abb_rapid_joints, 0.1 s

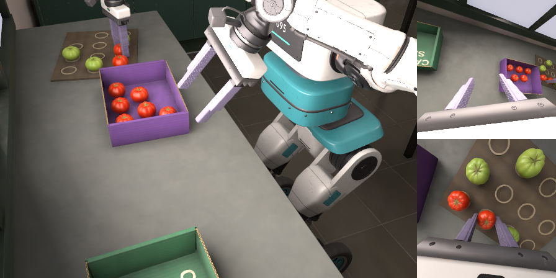R joints 114 61 -113 78 -78 90 3, 501 -441 28, 0 0 -100, 22 -98 0, 51. L joints 142 61 -111 109 -66 73 59, 481 222 224, 46 -32 -83, 10 -91 41, 75. Torso joints 216. Base. Camera 714 852 673, -30 -71 -63, -92 39 0
T_ROB_R: MoveAbsJ [113.7,60.7,-112.9,78.4,-78.4,90.4,2.9], vmax, fine, tool0;
T_ROB_R: g_MoveTo 51.1;
T_ROB_L: MoveAbsJ [142.1,61.2,-111.3,109.1,-66.4,72.6,59.5], vmax, fine, tool0;
T_ROB_L: g_MoveTo 75.1;
Set_torso [215.7];
Set_base [0.0,0.0,0.0];

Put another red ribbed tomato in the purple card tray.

T_ROB_R: MoveAbsJ [115.8,59.9,-111.6,77.2,-77.9,93.7,2.7], vmax, fine, tool0;
T_ROB_R: g_MoveTo 49.6;
T_ROB_L: MoveAbsJ [142.1,61.3,-111.3,109.1,-66.4,72.6,59.5], vmax, fine, tool0;
